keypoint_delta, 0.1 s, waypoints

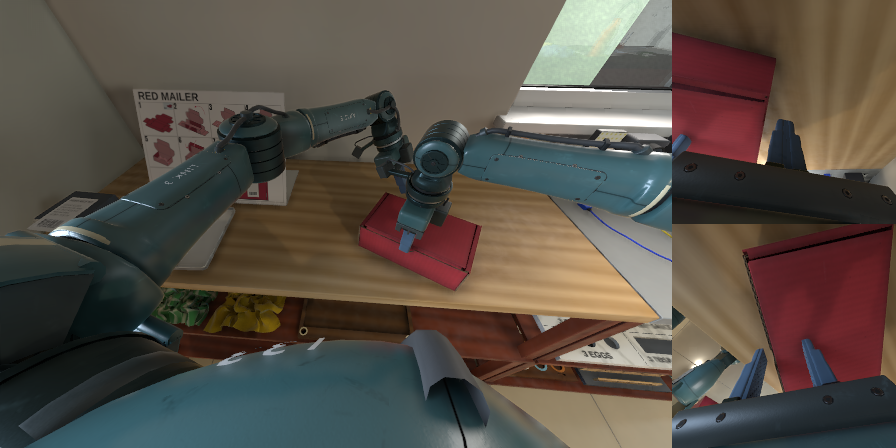R 156 359 310, 5 99 9, 52 -10 85, 46. L 182 361 484, 43 88 -20, 51 -5 86, 0. Base. Head 21 46. Camera 447, 0 72 70, 100 0 0

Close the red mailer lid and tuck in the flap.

R506508510486494479487508479 L463476520515499527482502472 B500500500 E497500
